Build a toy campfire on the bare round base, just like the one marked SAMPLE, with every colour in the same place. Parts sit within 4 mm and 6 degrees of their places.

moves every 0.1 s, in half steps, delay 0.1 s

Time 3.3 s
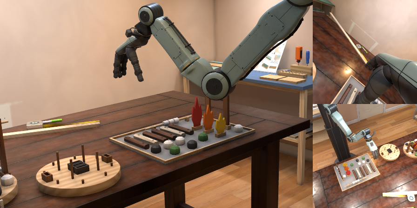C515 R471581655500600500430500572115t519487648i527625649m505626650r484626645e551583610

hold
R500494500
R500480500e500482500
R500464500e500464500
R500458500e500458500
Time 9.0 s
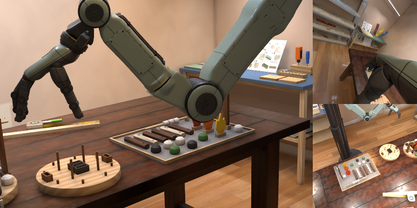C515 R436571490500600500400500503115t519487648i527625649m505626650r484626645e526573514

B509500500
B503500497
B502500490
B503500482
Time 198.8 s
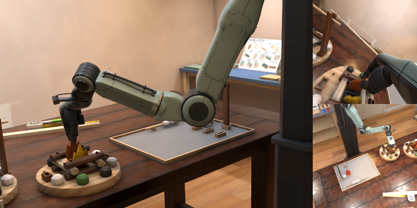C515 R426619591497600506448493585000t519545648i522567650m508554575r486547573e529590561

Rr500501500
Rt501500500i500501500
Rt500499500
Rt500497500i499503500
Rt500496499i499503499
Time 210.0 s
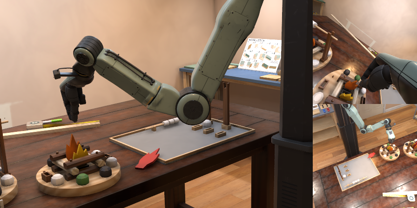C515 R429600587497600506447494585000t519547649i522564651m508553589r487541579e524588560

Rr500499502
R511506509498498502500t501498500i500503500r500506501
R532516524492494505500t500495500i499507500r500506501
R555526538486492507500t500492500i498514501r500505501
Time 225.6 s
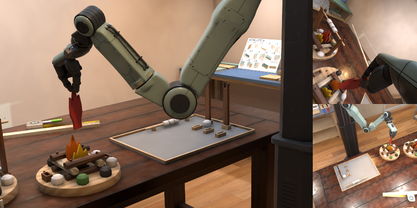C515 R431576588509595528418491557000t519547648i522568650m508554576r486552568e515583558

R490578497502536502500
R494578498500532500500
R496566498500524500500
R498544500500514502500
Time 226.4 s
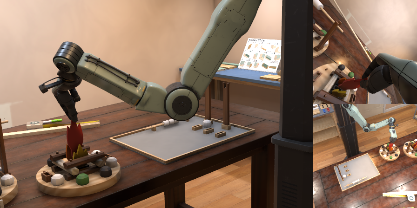C515 R429600586519595524446490583000t519547648i522568650m508554576r486552568e516583555

Rt503515495i503484494r500499503
hold
Rr500499502
Rr500498501
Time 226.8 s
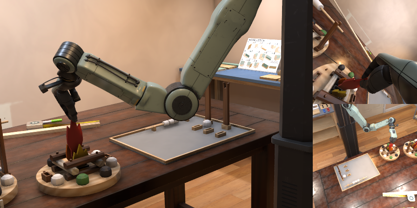C515 R429600586519595524445490583000t520547648i522568650m508554576r486551570e516583555

Rr500498501
Rr500498501
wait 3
R502516502
R502534504
R502536504
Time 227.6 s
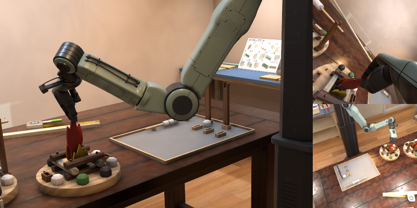C515 R429601586519595524445490583000t520547648i522568650m508554576r486548572e516584556

R502528504
R502522502
R500514500
R500508500
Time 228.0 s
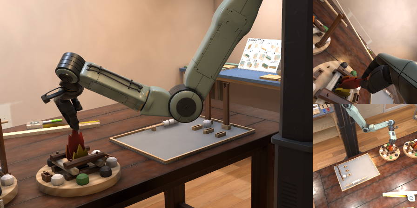C515 R429608587519595524445490583000t520547648i522568650m508554576r486548572e519585556

hold
R500500500
hold
R500500500
R500510500
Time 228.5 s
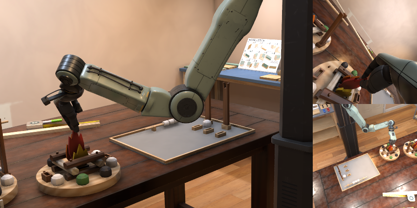C515 R429609587519595524445490583000t520547648i522568650m508554576r486548572e519585556

R502520500
R502520500
R500514500
hold
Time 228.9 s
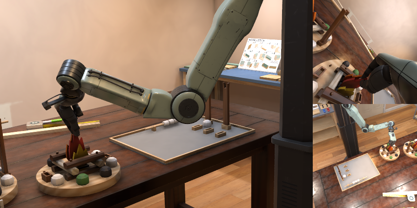C515 R429613587519595524445490583000t520547648i522568650m508554576r486548572e520586556

R500504500
hold
hold
Rt502511497i502488496r500499501
Rt501504499i501496499
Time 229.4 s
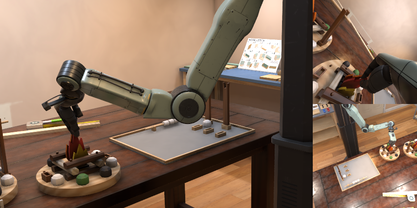C515 R429613587519595524445490583000t520547648i522568650m508554576r486548572e520586556

Rt500499500i500501500r500501500
Rr500501499
Rt500499500
Ri499501500
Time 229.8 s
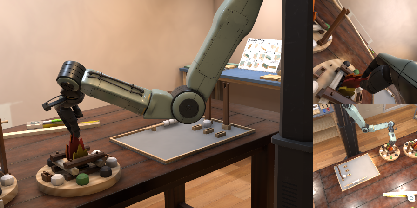C515 R429613587519595524445490583000t519545648i522570650m508554576r486549572e520586556

Rt500497500i499503500
Ri499503500
Rt500497500i500502500m500500501r500500501
hold
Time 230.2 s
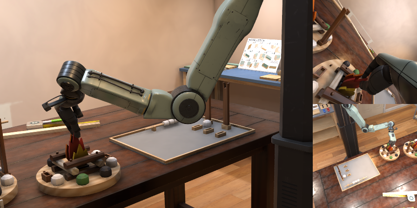C515 R429613587519595524445490583002t519542648i521572650m508554576r486549572e520586556

R500498500
R500486500i500501500
R500472500
R500464500t501499500m500500502r500500503
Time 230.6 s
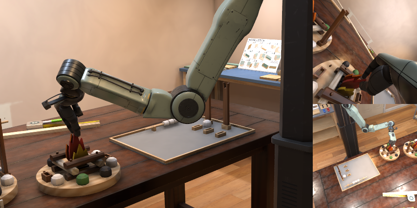C515 R429611587519595524445490583003t519541648i522573650m508554577r486549573e520586556

R500464500t500498500m500497506r500500505
R500478500m500499505r500500505
Ri499500500m500497506r500500504
Rm499501507
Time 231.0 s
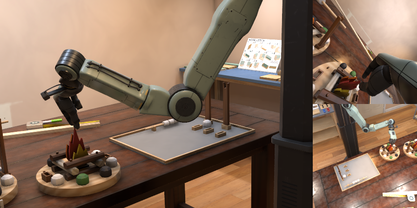C515 R429605587519595523445490583004t519539648i522573650m508552582r486548578e518585556

hold
Rm500502504
hold
Rm500500501
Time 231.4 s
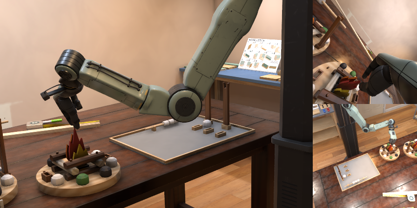C515 R429605587519595524445490583005t519539648i521573650m508553589r486548579e518585556

R511502511t500496500i499504500
R530504532502496500500t500492500i499507500
R550508551502494498500t500490500i499510500
R565512566502494496500t500489500i499511500
